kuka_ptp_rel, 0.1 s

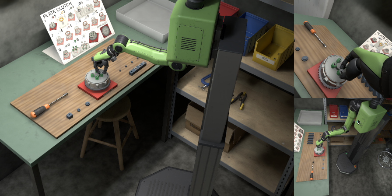R joints 1 5 101 -66 9, 496 -197 971, 0 0 -100, 99 -12 0, 5, tips 10 33 125, 20 60 126, 7 45 76, -10 41 68. Torso joints 928. Base. Camera -66 1321 2317, 15 -71 -69, -97 -24 4

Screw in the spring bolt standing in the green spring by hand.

GRIP(0.0)
